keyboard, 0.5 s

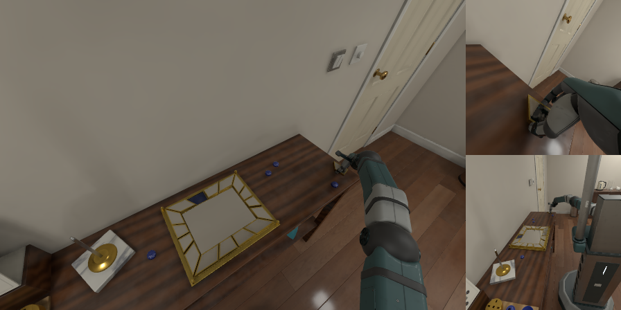R 522 697 591, -19 96 19, 71 -1 71, 26, tips 15 18 124, 15 74 125, 6 44 63. Base. Head 57 46. Camera 1514, 0 72 70, 100 0 0

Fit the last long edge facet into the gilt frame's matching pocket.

> a23 s1 k7 q15 l9 x15
